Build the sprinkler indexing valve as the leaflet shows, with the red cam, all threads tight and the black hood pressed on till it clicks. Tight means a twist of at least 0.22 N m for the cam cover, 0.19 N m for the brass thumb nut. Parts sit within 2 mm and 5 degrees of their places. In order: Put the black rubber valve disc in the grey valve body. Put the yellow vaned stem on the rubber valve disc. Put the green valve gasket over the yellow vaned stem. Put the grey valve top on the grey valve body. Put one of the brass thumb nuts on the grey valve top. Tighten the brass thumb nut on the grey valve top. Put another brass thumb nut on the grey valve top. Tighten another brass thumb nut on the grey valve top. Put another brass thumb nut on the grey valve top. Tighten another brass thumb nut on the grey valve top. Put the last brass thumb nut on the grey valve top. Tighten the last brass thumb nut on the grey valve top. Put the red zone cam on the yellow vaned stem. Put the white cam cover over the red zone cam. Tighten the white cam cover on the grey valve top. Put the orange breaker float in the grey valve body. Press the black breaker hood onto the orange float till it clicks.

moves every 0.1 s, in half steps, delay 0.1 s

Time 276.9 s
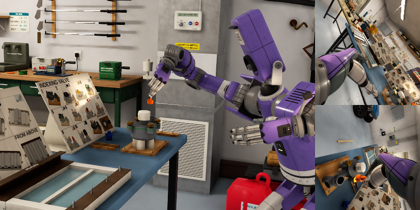C510 R496574682443582496506499400002t515533624i516555625m507545563r490542556e547565765 L571576563431518571569483571096t515512623i521394624m504394625r487393622e684602561

R508568516502496499500
R503552505
R500528500
hold
hold
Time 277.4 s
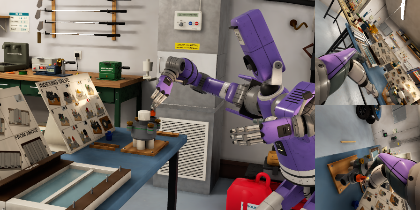C510 R498587685444583496508500400002t515533624i516555625m507545563r490542556e554571771 L571576563431518571568483571096t515512623i521394624m504394625r487393622e684602561

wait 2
R500502498
R500506498
R500510498
R500512500
R500512500
R500512500
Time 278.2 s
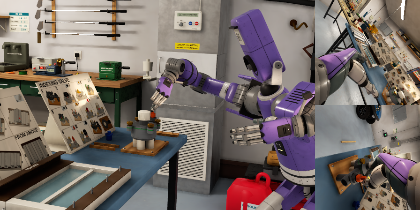C510 R498588685444583496508500400002t515533624i516555625m507545563r490542556e554571771 L571576563431518571568483571096t515512623i521394624m504394625r487393622e684602561

R500512500
R500512500
R500512500
R500512500
R500512500
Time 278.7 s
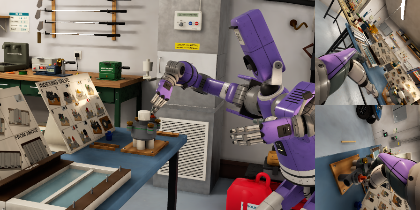C510 R498592685444583496508500400002t515533624i516555625m507545563r490542556e555572772 L571576563431518571568483571096t515512623i521394624m504394625r487393622e684602561

hold
hold
hold
R500500500t501504499i501496499
Rt499500500i500499500
Rt500499500i500501500
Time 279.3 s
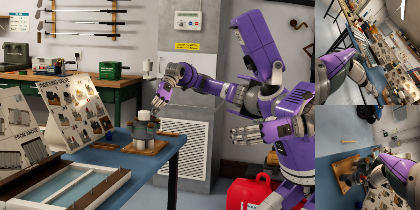C510 R498593685444583496508500400002t515533624i516556625m507545563r490542556e555572772 L571576563431518571568483571096t515512623i521394624m504394625r487393622e684602561

Rt500498500i500501500
Rt501498500i500502500
Rt500497500i499503500
Rt500496500i499508500m500499504r500499504
Rt500498500r500498506
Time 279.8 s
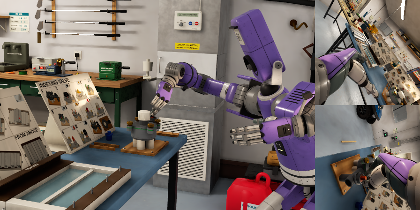C510 R498593685444583496508500400007t515530624i516558626m507545563r490542556e555572772 L571576563431518571568483571096t515512623i521394624m504394625r487393622e684602561

Rt500501500m500499508r500498508
Rt500501500m500500505
Rm500501504r500500504
Rm500500502
Rm499500502
